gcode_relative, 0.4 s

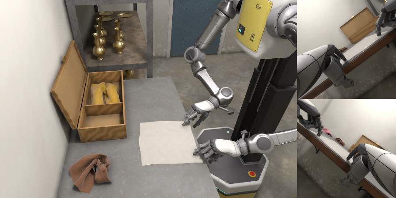R 410 195 -13, 55 18 -82, 78 25 58, 47, tips 12 8 134, 16 96 135, 7 47 80, -11 43 71. L 409 391 -11, 56 -8 -83, -82 11 -56, 46, tips 12 -8 134, 16 -95 135, 7 -47 80, -11 -44 71. Base. Camera 710 925 742, -9 -78 -61, -99 12 0

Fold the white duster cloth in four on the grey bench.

T1 G91 G1 X-14.5 Y0.0 Z-0.6 A0.0 B0.0 C0.0 S32.4
T1 M100 (index) 0.1 -2.3 0.7
T2 G91 G1 X-14.4 Y-0.2 Z0.2 A0.0 B0.0 C0.0 S43.6
T2 M100 (index) 0.4 1.2 -0.3
